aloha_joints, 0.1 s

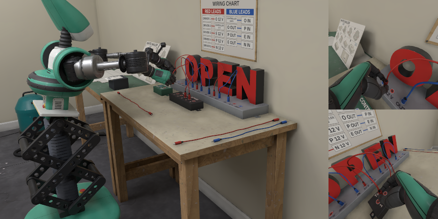R joints 111 46 -108 120 28 -81 166, 609 -127 128, 69 39 -61, 48 -88 -2, 0, tips 14 36 124, 16 58 125, 7 44 65, -10 42 57, -21 41 52. L joints 93 26 -81 79 28 -75 131, 745 98 127, 59 -34 -74, -52 -85 -2, 1, tips 15 -35 124, 17 -57 125, 6 -45 63, -11 -43 56, -22 -42 51. Torso joints 176. Base. Camera -259 -1800 578, 41 86 -31, 89 -45 -6
[1.618, 0.449, -1.417, 1.376, 0.491, -1.311, 2.292, 0.01, 0.015, -0.035, 0.124, 0.017, -0.057, 0.125, 0.006, -0.045, 0.063, -0.011, -0.043, 0.056, -0.022, -0.042, 0.051, 1.940, 0.804, -1.888, 2.087, 0.494, -1.410, 2.896, 0.00, 0.014, 0.036, 0.124, 0.016, 0.058, 0.125, 0.007, 0.044, 0.065, -0.010, 0.042, 0.057, -0.021, 0.041, 0.052, 0.176, 0.000, 0.000, 0.000]

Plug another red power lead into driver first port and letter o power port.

[1.607, 0.405, -1.425, 1.303, 0.475, -1.272, 2.298, 0.00, 0.017, -0.049, 0.119, 0.018, -0.043, 0.120, 0.006, -0.045, 0.063, -0.011, -0.044, 0.055, -0.021, -0.041, 0.052, 1.874, 0.777, -1.844, 2.029, 0.473, -1.397, 2.868, 0.00, 0.015, 0.042, 0.122, 0.017, 0.052, 0.123, 0.007, 0.044, 0.065, -0.010, 0.042, 0.057, -0.021, 0.041, 0.052, 0.178, 0.000, 0.000, 0.000]
